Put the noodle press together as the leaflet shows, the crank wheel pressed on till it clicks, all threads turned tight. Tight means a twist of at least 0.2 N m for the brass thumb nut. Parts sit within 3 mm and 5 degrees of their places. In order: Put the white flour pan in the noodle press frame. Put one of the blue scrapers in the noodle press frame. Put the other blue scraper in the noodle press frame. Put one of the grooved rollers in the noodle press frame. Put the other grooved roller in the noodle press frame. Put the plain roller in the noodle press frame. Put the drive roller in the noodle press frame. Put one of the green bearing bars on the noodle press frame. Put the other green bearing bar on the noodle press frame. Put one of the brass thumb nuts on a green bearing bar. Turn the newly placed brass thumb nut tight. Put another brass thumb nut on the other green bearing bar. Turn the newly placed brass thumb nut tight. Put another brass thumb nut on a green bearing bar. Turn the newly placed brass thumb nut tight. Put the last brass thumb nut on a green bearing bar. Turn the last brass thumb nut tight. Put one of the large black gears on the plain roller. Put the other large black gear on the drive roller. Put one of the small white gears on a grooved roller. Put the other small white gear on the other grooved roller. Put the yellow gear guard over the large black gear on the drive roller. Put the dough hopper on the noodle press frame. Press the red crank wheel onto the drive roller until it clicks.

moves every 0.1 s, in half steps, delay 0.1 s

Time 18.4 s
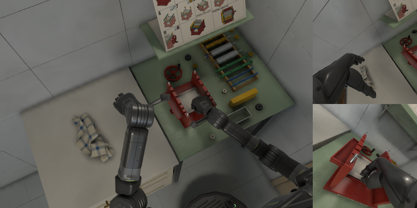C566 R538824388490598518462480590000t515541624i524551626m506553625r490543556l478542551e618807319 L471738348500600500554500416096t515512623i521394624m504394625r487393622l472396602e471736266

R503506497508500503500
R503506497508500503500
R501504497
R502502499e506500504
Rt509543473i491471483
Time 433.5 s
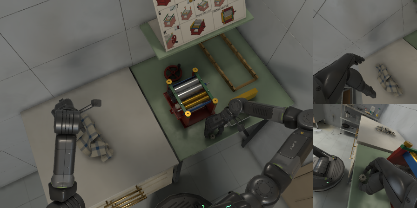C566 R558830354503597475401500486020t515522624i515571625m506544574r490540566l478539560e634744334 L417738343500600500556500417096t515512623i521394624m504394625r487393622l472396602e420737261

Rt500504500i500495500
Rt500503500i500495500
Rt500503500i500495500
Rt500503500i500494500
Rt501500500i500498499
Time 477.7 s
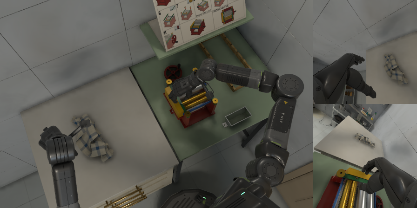C566 R518791386499600501402499478034t515522625i524571626m506571626r490540566l479539559e614736367 L410738318500600500575500434096t515512623i521394624m504394625r487393622l472396602e432737240

hold
hold
R524498484500510500500
R549500471502524499500t500495500i500506500m500506500
R580504458503536501500t500489500i500511500m500511500
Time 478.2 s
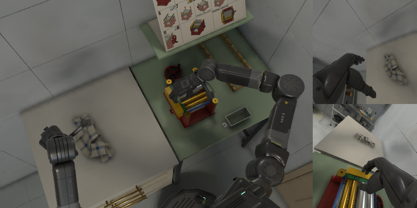C566 R522792385499600501402499483034t515522625i524571626m506571626r490540566l479539559e620737364 L410738319500600500575500433096t515512623i521394624m504394625r487393622l472396602e432737240

R598506448503544501500t500485500i500515500m500515500
R609510446500548500500
R615514448500552500500
R618522455500556500500e602526381
R619528463500558500500
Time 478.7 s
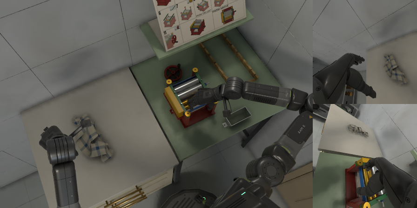C566 R544794374499600503402499517065t514507625i524587626m507587626r490540566l479539559e642741347 L411738319500600500575500433096t515512623i521394624m504394625r487393622l472396602e432737240

R615534476497558499500
R612538488497556499500
R607542503497556499500e542512393
R606548516497556499500e530520405
R599558528497556499500e519526427
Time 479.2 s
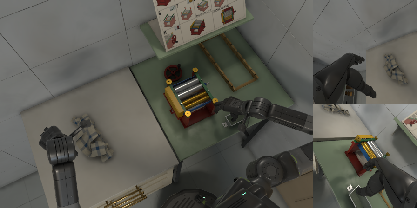C566 R572803370500600502421499562066t514506625i524587626m507587626r490540566l479539559e660744317 L410738318500600500575500433096t515512623i521394624m504394625r487393622l472396602e432737240

R587566533497554499500e510528450
R562566528498544501500e500534474
R534554520500530500500
R511532511500516500500
hold
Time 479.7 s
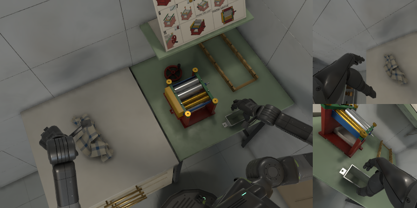C566 R591818376499600500452500588066t514506625i524587626m507587626r490540566l479539559e662752306 L411737318500600500575500433096t515512623i521394624m504394625r487393622l472396602e432737240

hold
hold
R499498498
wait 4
R496498500
hold
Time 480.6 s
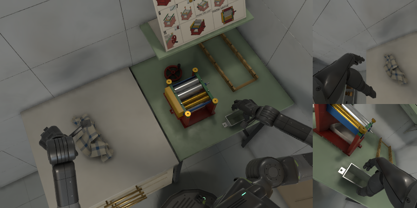C566 R592820377500600500454500589066t514506625i524587626m507587626r490540566l479539559e662753306 L411738318500600500575500433096t515512623i521394624m504394625r487393622l472396602e432737240

hold
hold
R497506499
R496516500
R497524499
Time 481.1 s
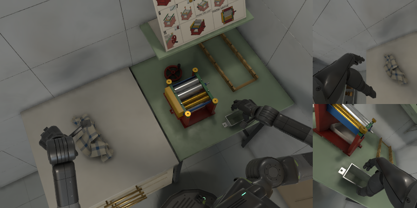C566 R591822377500600500454500589066t514506625i524587626m507587626r490540566l479539559e661754307 L411738318500600500575500433096t515512623i521394624m504394625r487393622l472396602e432737240

R497524499501500497500
R499524498
R499520498
R499512498
hold
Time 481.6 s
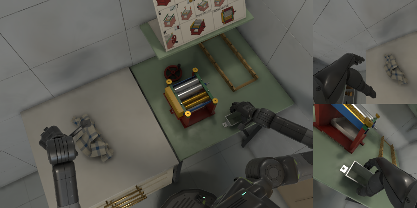C566 R591827377501600500454500589066t514506625i524587626m507587626r490540566l479539559e661756308 L411738318500600500575500433096t515512623i521394624m504394625r487393622l472396602e432737240

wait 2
Rt501503500i500496500m500495500
hold
Ri500496500m500495500
Rt500503500i500496500m500495500
Ri500495500m500494500
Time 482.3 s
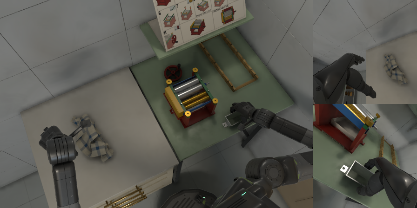C566 R591827377501600500454500589058t515509625i523583626m507582626r490540566l479539559e661756308 L411738318500600500575500433096t515512623i521394624m504394625r487393622l472396602e432737240

Rt500503500m500494500
Rt500503500i500495500m500494500
Rt500504500i500495500m500494500
Rt500504500i500494500m500494500
Rt500500499i500494500m500499500
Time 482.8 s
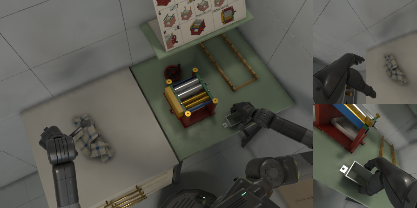C566 R591827377501600500454500589047t515513625i523576626m506574626r490540566l479539559e661756308 L411738318500600500575500433096t515512623i521394624m504394625r487393622l472396602e432737240

Ri500494500
Rt500503500i500498500m500497499
Rt500509499i500498499m500495498r500500499l500500499
Rt501515499i500496499m500493498r500500497l500500497
R500494500t501515498i499494498m500493498
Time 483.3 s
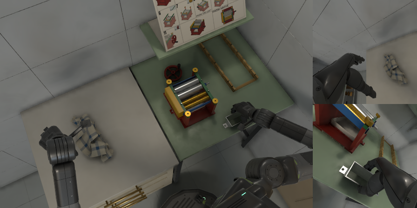C566 R591827377501600500454500589043t515514624i524572626m507572625r490540565l479539558e661756308 L411738318500600500575500433096t515512623i521394624m504394625r487393622l472396602e432737240

R500484500i499493499m499492498r500500497l501500497
R497480499r500500497
Rl501501498
R497494499r500500497l500500498
hold
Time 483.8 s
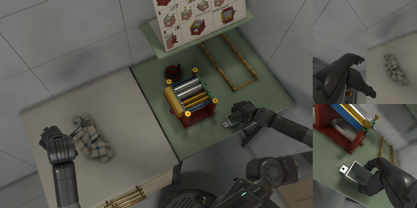C566 R591825377501600500454500589041t515515624i524572626m506571626r490540561l479540555e661755308 L411738318500600500575500433096t515512623i521394624m504394625r487393622l472396602e432737240

Rr500501497l500500498
hold
hold
R494470500r500501499l500501499e501500497
R486440504
R473408509
